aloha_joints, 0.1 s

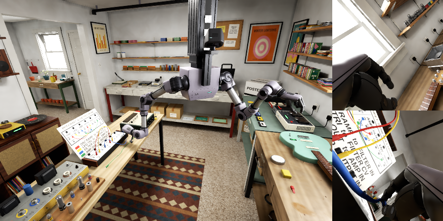R joints -59 36 76 -5 -102 137, -242 -662 910, -80 -29 -53, -28 -61 74, 0, tips 10 38 124, 21 54 125, 5 45 63, -12 43 56, -28 40 51. L joints 28 17 123 -5 -89 15, 565 393 1256, 43 21 -88, -84 -26 -48, 7, tips 15 -31 124, 22 -62 125, 5 -43 74, -11 -40 66, -27 -37 59. Torso joints 724. Base. Camera 1179 -693 1678, -88 29 -38, 33 94 -3
[0.492, 0.291, 2.141, -0.089, -1.551, 0.254, 0.07, 0.015, -0.031, 0.124, 0.022, -0.062, 0.125, 0.005, -0.043, 0.074, -0.011, -0.040, 0.066, -0.027, -0.037, 0.059, -1.026, 0.625, 1.333, -0.092, -1.785, 2.397, 0.00, 0.010, 0.038, 0.124, 0.021, 0.054, 0.125, 0.005, 0.045, 0.063, -0.012, 0.043, 0.056, -0.028, 0.040, 0.051, 0.724, 0.000, 0.000, 0.000]

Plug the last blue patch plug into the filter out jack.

[0.492, 0.290, 2.141, -0.090, -1.551, 0.253, 0.07, 0.015, -0.031, 0.124, 0.022, -0.062, 0.125, 0.005, -0.044, 0.073, -0.012, -0.040, 0.066, -0.027, -0.038, 0.059, -1.027, 0.619, 1.327, -0.116, -1.777, 2.398, 0.00, 0.016, 0.051, 0.120, 0.020, 0.042, 0.120, 0.005, 0.045, 0.063, -0.012, 0.043, 0.057, -0.027, 0.040, 0.052, 0.724, 0.000, 0.000, 0.000]
